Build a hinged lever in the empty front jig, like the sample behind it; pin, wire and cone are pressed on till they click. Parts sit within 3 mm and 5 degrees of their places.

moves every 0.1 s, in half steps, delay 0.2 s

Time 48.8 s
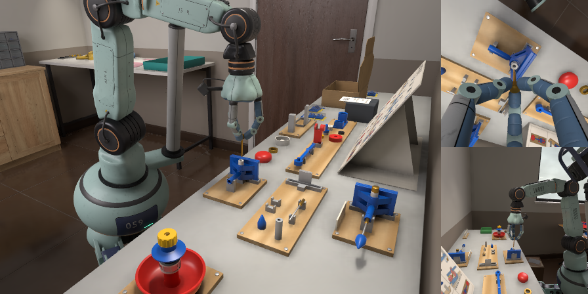C522 R508573435501600501553498585007t500489646i510506646m490506646e429496468

hold
hold
R501502498
R501508498
R500512500
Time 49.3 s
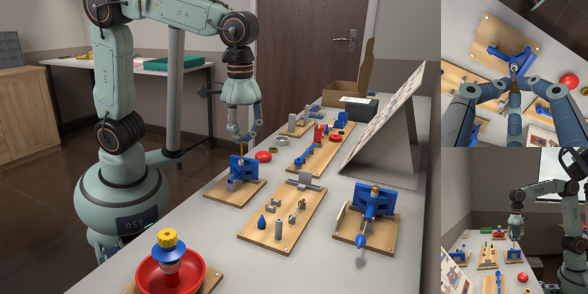C522 R508573435502600502553498585007t500489646i510506646m490506646e429496468

R500512500
R500510500
R500512500
R499512502
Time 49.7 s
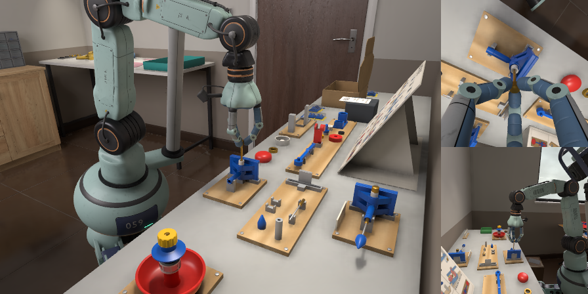C522 R508576435502600502553498585007t500489646i510506646m490506646e429496467

R500512500
R500510500
R500510500
R500512500
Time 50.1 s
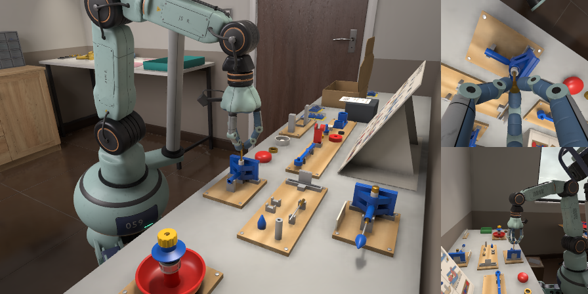C522 R508578435502600502553498585007t500489646i510506646m490506646e430496467

R500512500
R500514500
R502518501
R502516501
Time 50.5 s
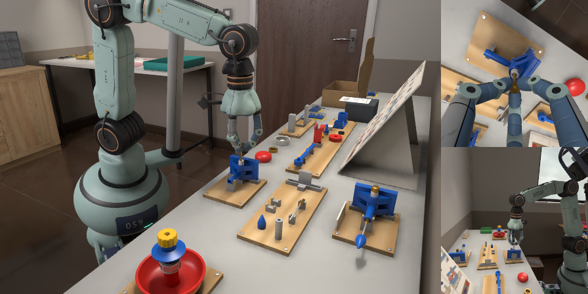C522 R508580435502600502553498585007t500489646i510506646m490506646e430496467

R499516502
R500518500
R500522500
R502526501
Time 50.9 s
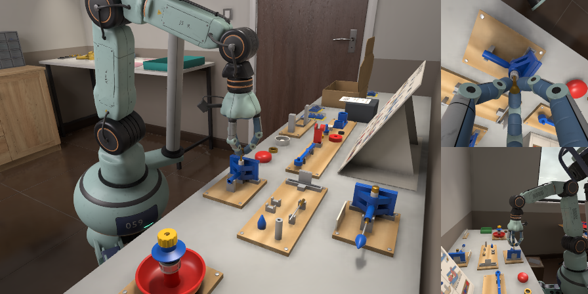C522 R508582435502600501553498585007t500489646i510506646m490506645e431496467

R502524501
R500520500
R500520500
R502520501
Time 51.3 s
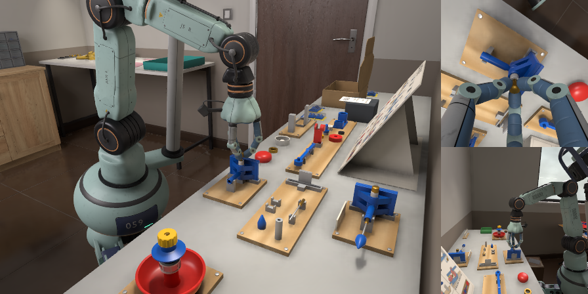C522 R508585435502600502553498585007t500489646i510506645m490506645e431496467

R502520501
R500516500
R500512500
R500510500
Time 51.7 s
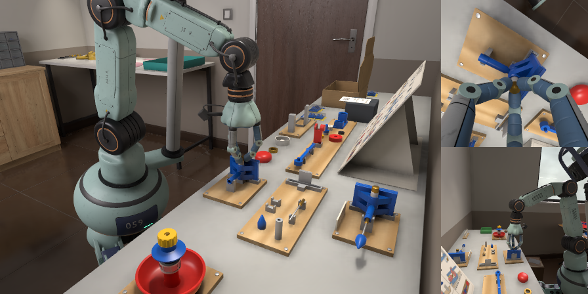C522 R508587435502600502553498585007t500489646i510506645m490506645e432497466

R500504500
R500500500
R500498500
hold
hold
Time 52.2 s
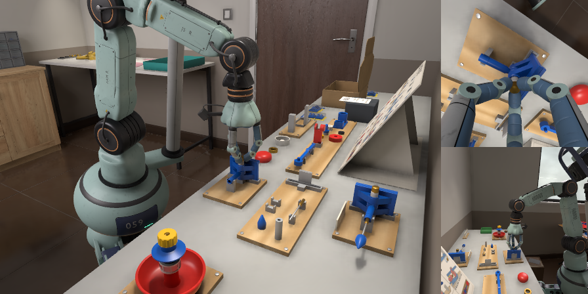C522 R508587435502600502553498585007t500488646i510506646m490506646e432497466

Rt500509494i485492490m514492490
Rt500492499i506503500m494503500
Rt500483504
Rt500481505i506503499m495504499
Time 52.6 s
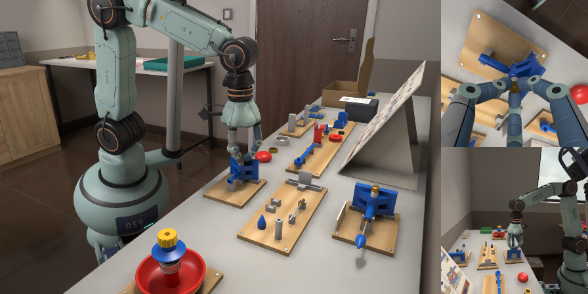C522 R508587435502600502553498585009t500487645i511506645m489506645e432497466

Rt500481504i506504500m495504500
Rt500480502i501501500m499501500
Rt500480501i499500501m500499501
Rt500480500i497498501m502499501
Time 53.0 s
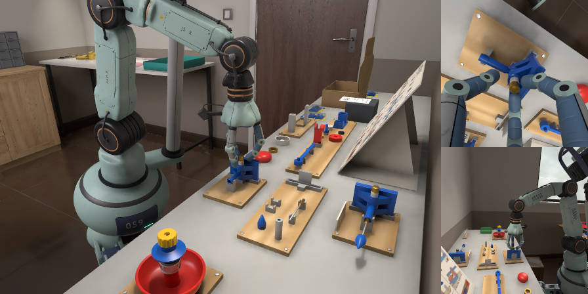C522 R508587435502600502553498585034t500463650i517510645m484510645e432497466

Rt500480499i494497501
Rt500480497
Rt500482497i495497501
Rt500486497i500500501m500499501
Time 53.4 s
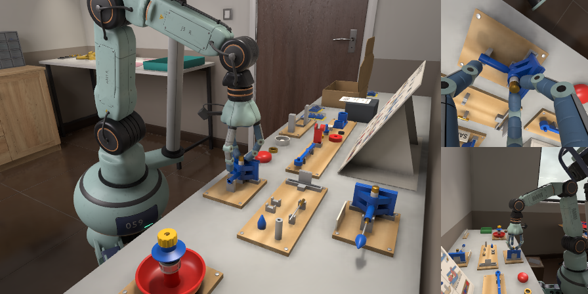C522 R508586435502600502553498585047t500438650i513507646m485509646e432496466

R500498500t500493499i503502500
R502482494498500499500t500498499i506504498m500498501
R508468484498500496500i506503498
R526478460493500488500i502501500m500500499
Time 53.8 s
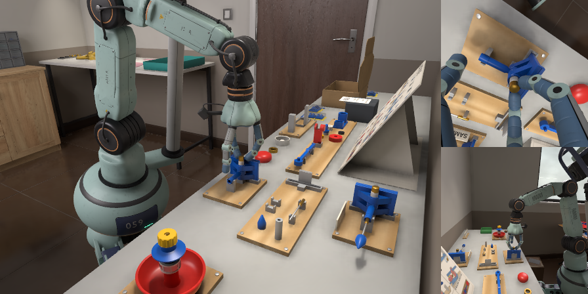C522 R508585435502600501553498585056t500425647i514508646m485508647e431496467

R545500439486500481500t500499500m500501500
R555512426484500477500i498499501m500501500
R557516427483500475500
R558520426484500477500
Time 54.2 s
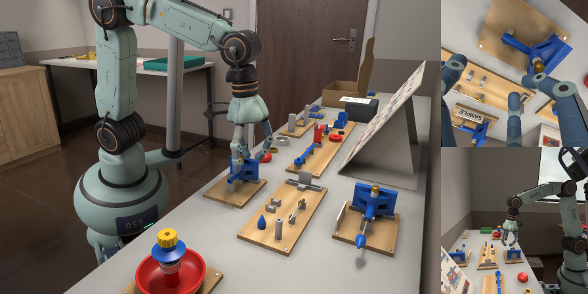C522 R517583423514599494553498585058t500425647i516510646m485508647e434497465

R554528428486500481500
R551534433489500483500
R543534442492500487500
R534528455492502490500
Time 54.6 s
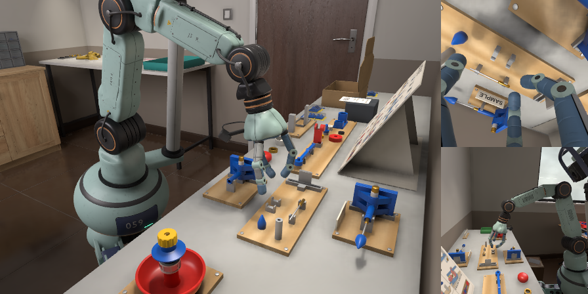C522 R529589407527595485552499585057t500424647i515509646m485509647e442501459

R524522470
R513512484498500496500
hold
hold
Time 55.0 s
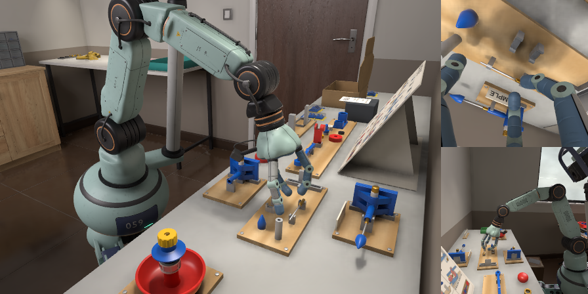C522 R535593400532593482553499585057t500424647i515509646m485509647e447504456

hold
R505514496
R510528495
R513532494
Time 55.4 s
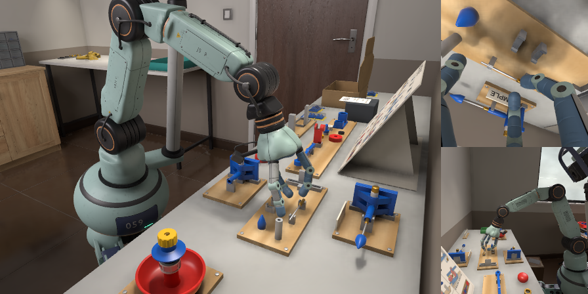C522 R535594400532593481553499585057t500424647i515509646m485509647e448504455

R511526498
R507514500
hold
R500500500500502500500
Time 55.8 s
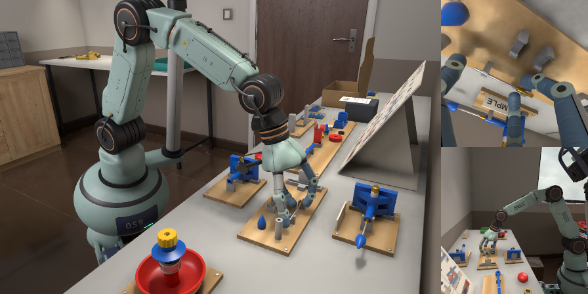C522 R538600399532593481553499585057t500424647i515509646m485509647e451506453

hold
hold
Ri493496500m506496500
hold
hold
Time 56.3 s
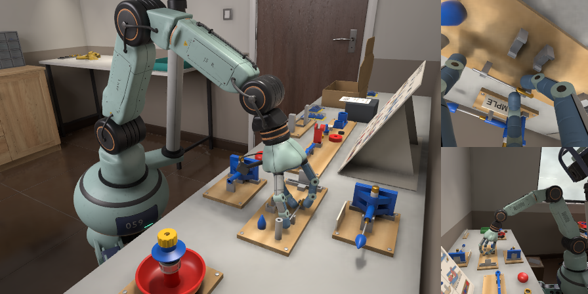C522 R538600399532593481553499585057t500424647i515509646m485508647e451506453

hold
Ri497498500m504499499
Ri496498500m506499499
Ri495498499m508499498
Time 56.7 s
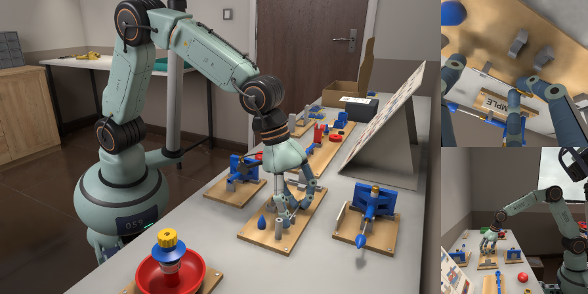C522 R538600399532593481553499585050t500424647i510505647m489505647e451506453

Ri494498498m509499497
Ri494498496m510499495
Ri493499495m510499494
hold
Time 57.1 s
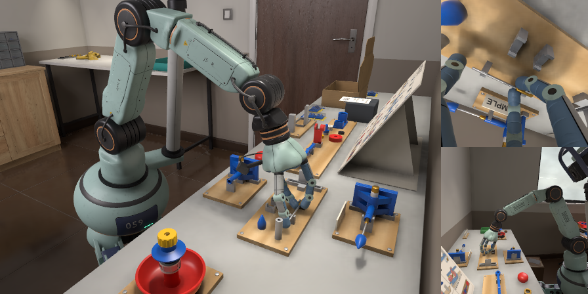C522 R538599399532593481553499585048t500424647i509505648m491505648e451506453

hold
R497478501
R489456502
R460456510497500501500
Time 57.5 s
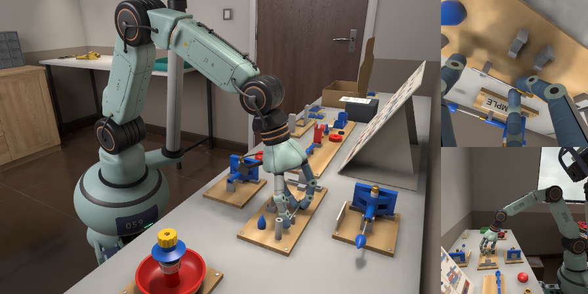C522 R538598399532593481553499585048t500424647i510505646m491505646e450506454

R429468518
R409480522499500502500
R403490525499500502500
R399496527498500503500
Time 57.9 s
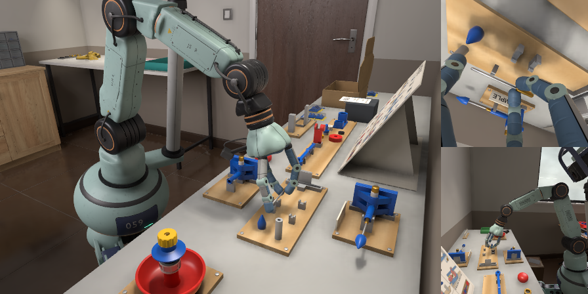C522 R524591402532593480553500585048t500424647i510505646m492505646e439500461

R401500531
R413510534
R427518536
R446522531
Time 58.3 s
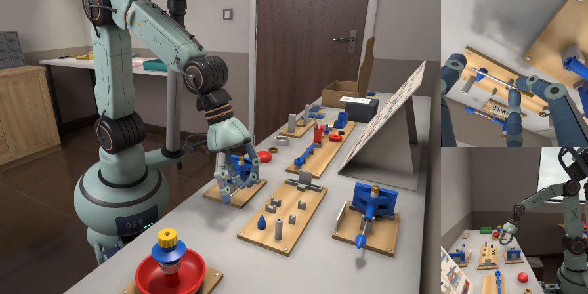C522 R504591409531593479553502585048t500424647i510505646m492505646e424495471

R463520524499502502500
R482512512
hold
hold
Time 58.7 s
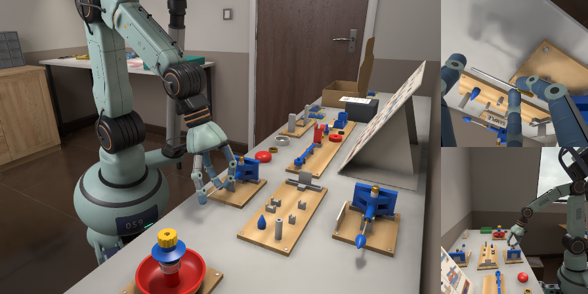C522 R495595414530593478554503584048t500424647i510505646m492505646e419493477

hold
R500500500502500501500
R501504503503500499500
R504506505504500498500
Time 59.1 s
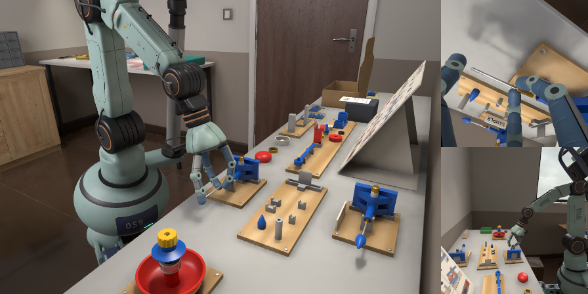C522 R495595414530593478554502584048t500424647i510505646m492505646e419494476

R506508506505500496500
R506506506504500498500
R506504506503500499500
R506502509503500499500
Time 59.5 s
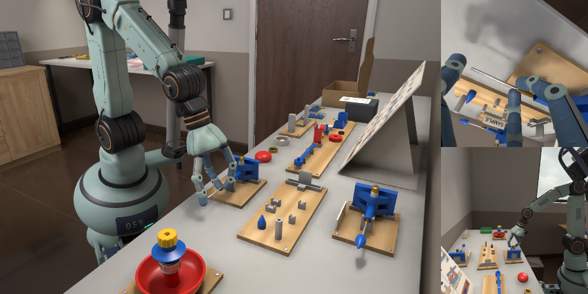C522 R496597415532593481554499584048t500424647i510505646m492505646e420494476

R506500509
R506500509
R506500509
R506500509
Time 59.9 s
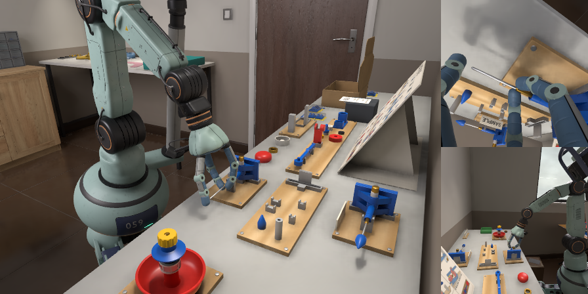C522 R497597417532593482554498584048t500424647i510505646m492505646e420494475

R506498509
R506500509
R504500508
hold
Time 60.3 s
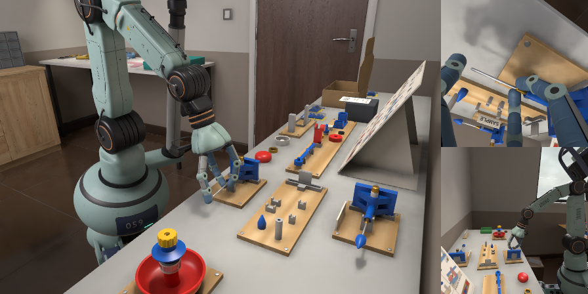C522 R498597419532593482554498584048t500424647i510504646m492505646e420494475

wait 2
Ri508505500m489506499
Ri511507499
Ri510506499m489506499
Ri505504501m493504501
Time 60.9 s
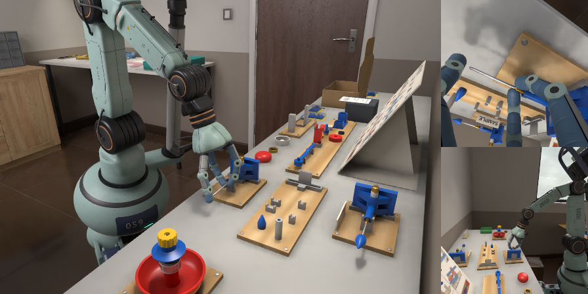C522 R499597419532593482554498584051t500424647i512505645m489505645e419494475

Ri499500502m500501502
Ri496499502m503499502
hold
Ri495499500
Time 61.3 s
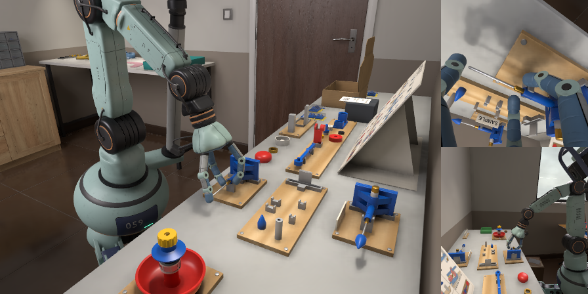C522 R499597419532593482554498584063t500424647i519509647m481510646e419494475

Ri494499499m502499500
Ri493500498
Rm501500500
Ri497501498
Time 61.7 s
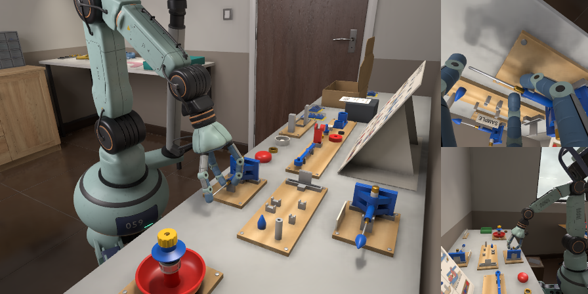C522 R499597419532593482554498584057t500424647i514507647m484509646e419494475

R499496502t500509500i505503500m498501500
R492476504t500522500i505503501
R489458502501502498500t500521499
R500458486502514497500t500508499i501500500m502499499
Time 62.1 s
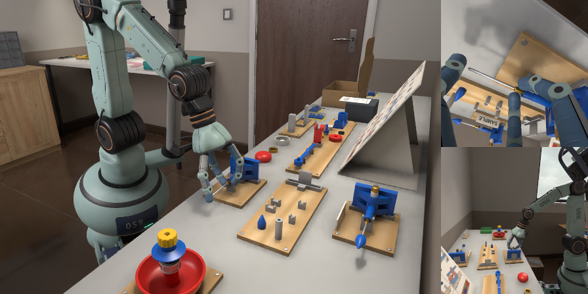C522 R498596420532593482554498584053t500429647i513508645m484509646e418493477

R517468463505528496500t500504500i495497498m506497498
R530482448507534493500t500506500i501500500m500501500
R533492443505536492500t500513500
R534496441505538492500t500512500
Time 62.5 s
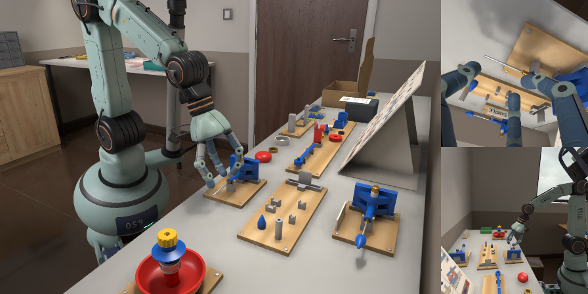C522 R500588415532593480565494576042t500444647i514508645m486508645e419494476

R534498441505538492500t500512500m498501501
R534502441507536490500t500512500
R534508441507536490500t500512500
R530512443505534492500t500512500
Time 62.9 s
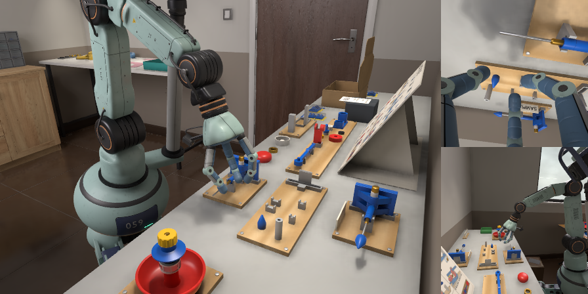C522 R507587402531592476583486555036t500459647i517509646m483510646e428496468

R527514448503530492500t500512500
R522514459502524494500t500512500
R516512472501516496500t500502499i496498499m504497498
R508506484499508497500t500504500i500500501m500499500
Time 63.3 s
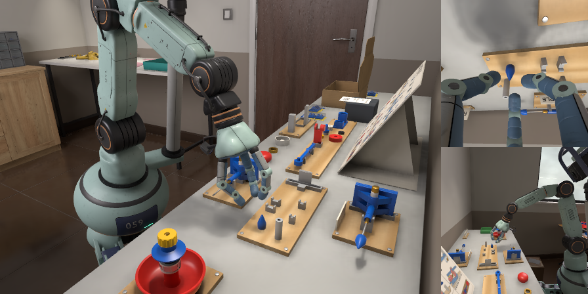C522 R514590390530591472592479533027t500474647i517509646m483510647e436499461

Rt500503499i497499499m503498499
Rt500507498i494497497m506497497
Rt500502500i502501500m499501500
Ri503502501m497502501
